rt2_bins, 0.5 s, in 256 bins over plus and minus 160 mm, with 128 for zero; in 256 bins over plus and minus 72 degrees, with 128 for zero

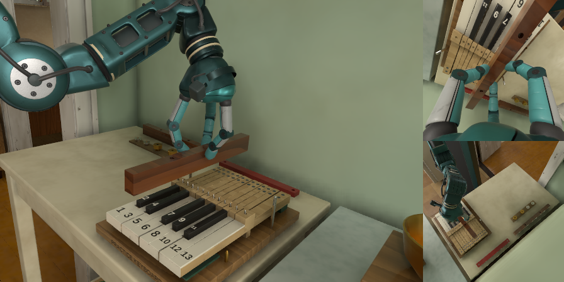R 463 243 153, -4 1 -100, -82 58 3, 37, tips 0 -17 154, 27 16 153, -27 16 153. Base. Camera 513 -300 358, -6 94 -33, 99 8 6

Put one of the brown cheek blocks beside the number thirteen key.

0 200 78 123 131 126 125 217 128 128 128 128 128 128 128 128 128 128 128 128
